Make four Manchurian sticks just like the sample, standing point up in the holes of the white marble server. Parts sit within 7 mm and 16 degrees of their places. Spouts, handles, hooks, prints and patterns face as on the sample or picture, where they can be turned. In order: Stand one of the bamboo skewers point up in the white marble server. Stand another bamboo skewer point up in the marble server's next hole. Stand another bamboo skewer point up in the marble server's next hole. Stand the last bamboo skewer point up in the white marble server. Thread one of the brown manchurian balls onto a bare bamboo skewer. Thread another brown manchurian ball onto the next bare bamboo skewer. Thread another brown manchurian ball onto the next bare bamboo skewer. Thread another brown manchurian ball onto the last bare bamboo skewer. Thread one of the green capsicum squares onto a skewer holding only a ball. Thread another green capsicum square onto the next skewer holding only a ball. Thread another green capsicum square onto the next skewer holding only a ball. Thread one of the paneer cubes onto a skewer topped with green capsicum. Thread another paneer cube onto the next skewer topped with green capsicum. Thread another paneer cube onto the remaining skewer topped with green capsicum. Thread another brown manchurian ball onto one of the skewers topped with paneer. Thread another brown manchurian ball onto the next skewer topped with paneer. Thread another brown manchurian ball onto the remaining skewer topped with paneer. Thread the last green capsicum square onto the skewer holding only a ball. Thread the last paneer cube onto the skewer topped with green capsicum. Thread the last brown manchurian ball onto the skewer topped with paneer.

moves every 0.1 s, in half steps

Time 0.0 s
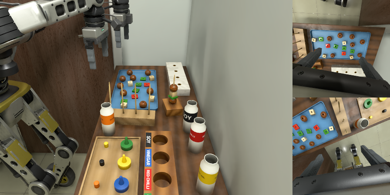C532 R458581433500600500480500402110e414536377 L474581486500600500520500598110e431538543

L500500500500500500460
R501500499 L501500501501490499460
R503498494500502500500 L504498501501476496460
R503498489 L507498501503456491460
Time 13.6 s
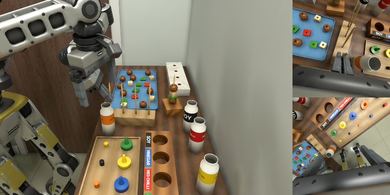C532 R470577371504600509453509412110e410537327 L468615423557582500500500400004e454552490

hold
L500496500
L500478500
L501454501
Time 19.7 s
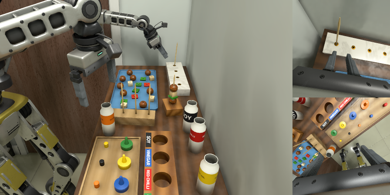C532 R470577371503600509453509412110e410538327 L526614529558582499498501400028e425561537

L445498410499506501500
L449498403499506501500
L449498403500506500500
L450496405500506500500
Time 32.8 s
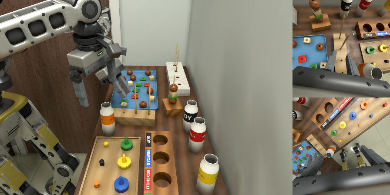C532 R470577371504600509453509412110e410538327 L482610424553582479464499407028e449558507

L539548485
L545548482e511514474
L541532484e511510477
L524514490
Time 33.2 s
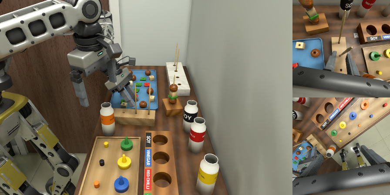C532 R470576371504600509453509412110e410538327 L491619421553582479464500407028e451562502

hold
hold
hold
L500498500501500499472
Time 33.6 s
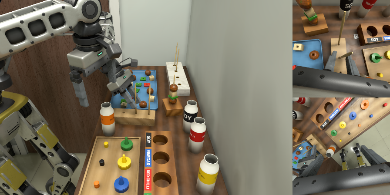C532 R470577371503600509453509412110e410537327 L492620420553582479464500407027e451562502

hold
L500500500500500500500
hold
L500498500
L500480500
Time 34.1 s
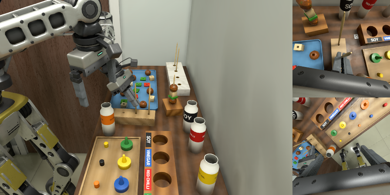C532 R470577371504600509453509412110e410537327 L492620420554582479464500407004e451562502

L501456501
L503432506
L509422514
L526436539500498500500
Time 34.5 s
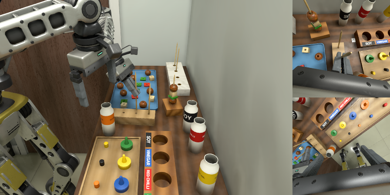C532 R470577371504600509453509412110e410537327 L493606422554582479464500407004e450556504

L545462569500496500500e477482547
L554484583500496500500e473492554
L554498585500496500500
L554504585500496500500
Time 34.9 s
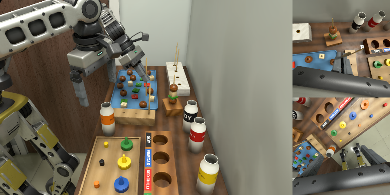C532 R470576371504600509453509412110e410537327 L503601438554582481467500406004e445555515

L555508587500496500500
L556508585500496500500
L556508585500496500500
L554508585501496499500
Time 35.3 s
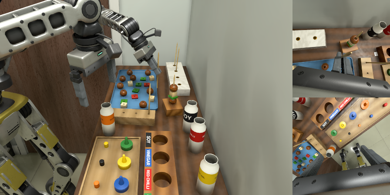C532 R470577371504600509453509412110e410537327 L516603457554582482469500405004e440558523

L554508585501494499500e486504517
L554508585e493502510
L555508584500496500500e493504507
L555510587500496500500e499506501
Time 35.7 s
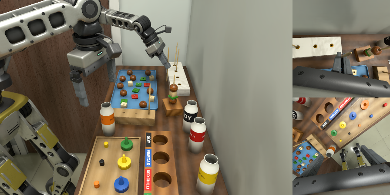C532 R470577371504600509453509412110e410537327 L527605476555582484472500404004e438559525

L554508585500496500500
L552506581500496500500
L549510576501496499500
L539514557
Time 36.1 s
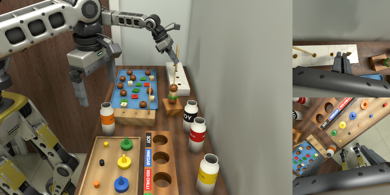C532 R470576371504600509453509412110e410537327 L539607494555582486475500403004e440561523

L523520539
L512512520
hold
hold
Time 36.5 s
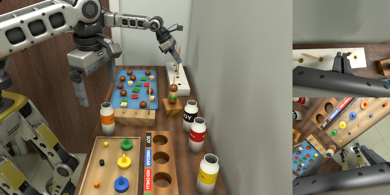C532 R470577371504600509453509412110e410537327 L542609499556582486475500403004e441562521

hold
L499510499
L500518497
L501524499
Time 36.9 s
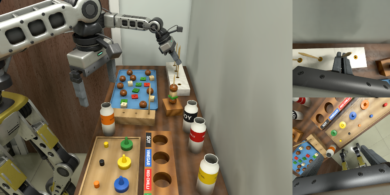C532 R470577371504600509453509412110e410537327 L542611499556582486476500403004e441563521

L500524500
L499516499
hold
L500500500
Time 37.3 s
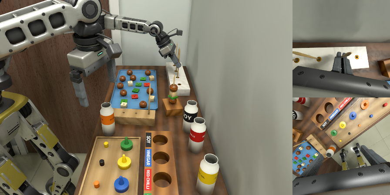C532 R470577371504600509453509412110e410537327 L542615499556582486476500403004e441564521

hold
L500502500
L500512500
L500524500
L500526500
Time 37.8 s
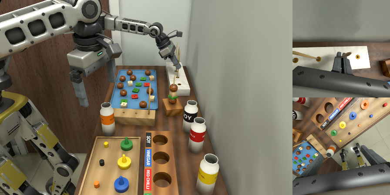C532 R470577371504600509453509412110e410537327 L542617499556582486476500403004e441565521

L500520500
L500510500
hold
hold
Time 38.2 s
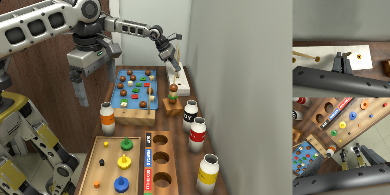C532 R469576371504600509453509412110e410537327 L542620499556582486476500403004e441566521

L500504500499500501524
hold
hold
hold
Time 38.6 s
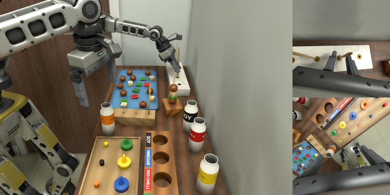C532 R470577371503600509453509412110e410537327 L542620499555582486476500403028e441567521

L497498500
L479498505
L455496509500498500500
L431492502500494500500
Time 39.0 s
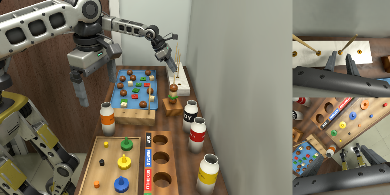C532 R470577371503600509453509412110e410537327 L535620500556582486477500403028e438566526

L418490484500492500500
L422488454500490500500
L437490427500488500500
L451490410500488500500e510490493
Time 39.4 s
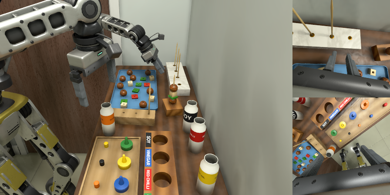C532 R470576371503600509453509412110e410537327 L520617488557582491485500401028e429564534

L459492402500488503500e528490477
L463490400500488503500e536492466
L465492402500488500500e540492458
L465490402500486500500
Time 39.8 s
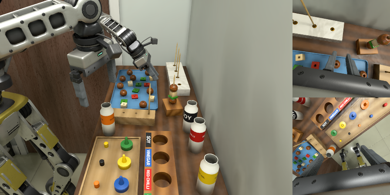C532 R470577371503600509453509412110e410538327 L512615467557582497494500400028e436561527

L462490402499488501500
L462490402499492501500
L465492402500494500500
L463492400
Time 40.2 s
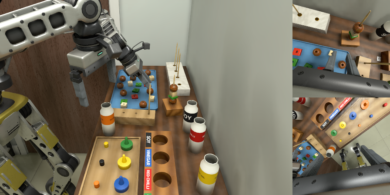C532 R470577371504600509453509412110e410538327 L503613445557582500500500400028e446561514

L463490403e536490426
L465490404
L468492410
L473494427
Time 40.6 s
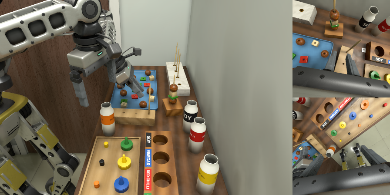C532 R470576371503600509453509412110e410538327 L496611425557582500500500400028e453560497

L479494447
L488496472
hold
hold
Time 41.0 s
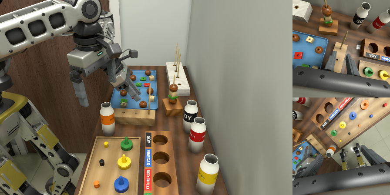C532 R470576371504600509453509412110e410538327 L494610420557582500500500400028e454560491

hold
hold
L514516500
L530532501
L538538501
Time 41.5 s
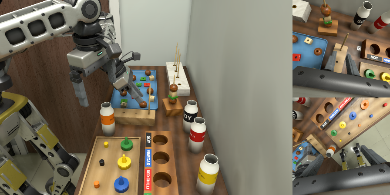C532 R470577371504600509453509412110e410538327 L497614420557582500500500400028e454561491

L538534501
L535524501
L527516501
L516508501
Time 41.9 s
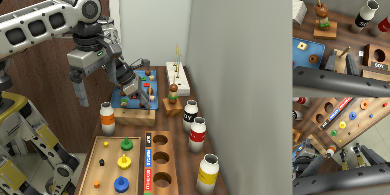C532 R470577371504600509453509412110e410538327 L504620420557582500500500400028e455565489

hold
hold
hold
L500500500500500500472
hold
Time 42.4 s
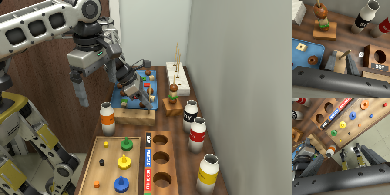C532 R470577371504600509453509412110e410538327 L505620420557582500500500400028e455565489

hold
hold
L500488500
L500468500
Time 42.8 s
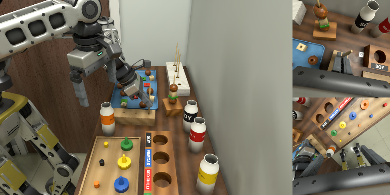C532 R470577371503600509453509412110e410538327 L505619420557582500500500400003e455564489

L503444503e499464504
L504424507e497454509
L517426528e493464524
L536450557
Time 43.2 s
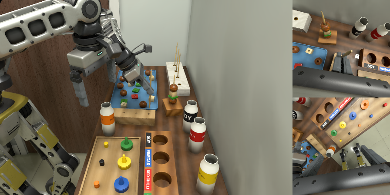C532 R469576371504600509453509412110e410538327 L507605423557582500500500400003e454557492

L549478578
L554494585
L555504587
L554510585
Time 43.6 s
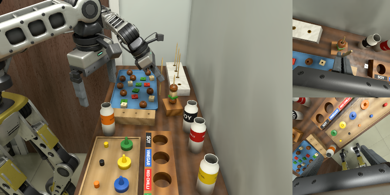C532 R470577371504600509453509412110e410538327 L518602440557582500500500400003e451557503

L554512585
L555510587
L555510587
L554510585e490506521
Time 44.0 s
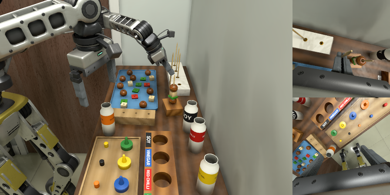C532 R470577371504600509453509412110e410538327 L530605459557582500500500400003e448560510

L552510584e492502514
L549512581
L543516570
L532518548
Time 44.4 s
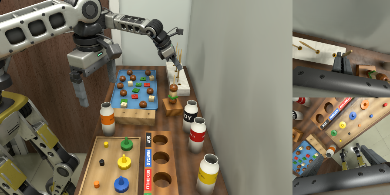C532 R470577371503600509453509412110e410537327 L541607477557582500500500400003e447561512

L517518528
hold
hold
hold
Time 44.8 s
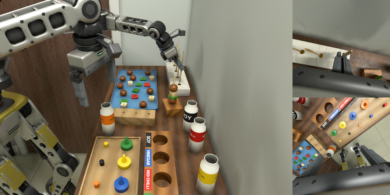C532 R470577371504600509453509412110e410537327 L543610480557582500500500400003e447562512

hold
L500508500
L500516500
L500522500
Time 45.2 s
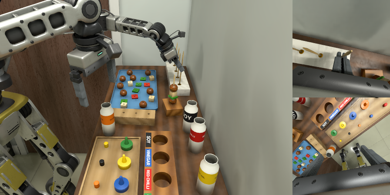C532 R470577371504600509453509412110e410537327 L543612480557582500500500400003e447563512

L500524500
L500516500
L499506501
hold
hold
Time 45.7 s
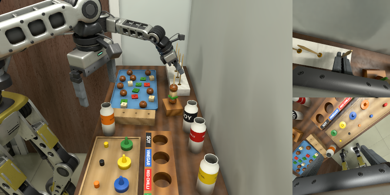C532 R470577371504600509453509412110e410537327 L543615480557582500500500400003e447564512

L500512500
L500524500
L500528500
L500522500
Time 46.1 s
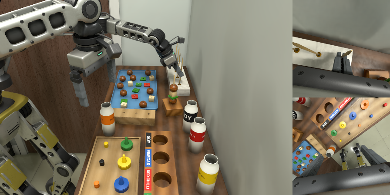C532 R470577371503600509453509412110e410537327 L543619480557582500500500400003e447566512

hold
L500502500
hold
hold
L500500500500500500540
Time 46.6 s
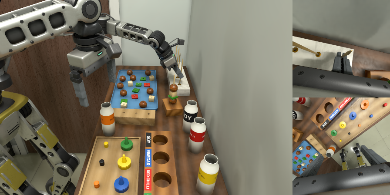C532 R470577371504600509453509412110e410537327 L543620480557582500500500400003e447567512

L500500500500500500540
L500500500500500500536
hold
L489498500
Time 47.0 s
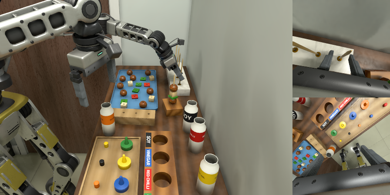C532 R470577371503600509453509412110e410537327 L543620480557582500500500400045e447567512

L467496502
L448496516500498500500
L434500539500496500500
L429506562500496500500
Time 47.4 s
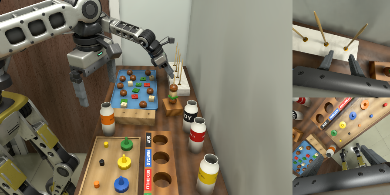C532 R470577371503600509453509412110e410537327 L531620486557582501502500400045e440566522

L433512577500494500500
L438514584499494501500
L439516586499494501500
L439516586500494500500
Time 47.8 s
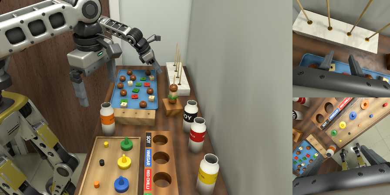C532 R470577371503600509453509412110e410537327 L517623505557582503506500400045e426565537

L439516586500494500500
L443514579
L452512567500496500500
L467508546500496500500
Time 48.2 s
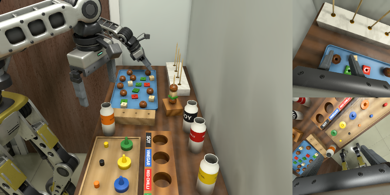C532 R470577371503600509453509412110e410537327 L505625521558582506510500401045e410564545

L486504520
hold
L500500500
hold
L500508500
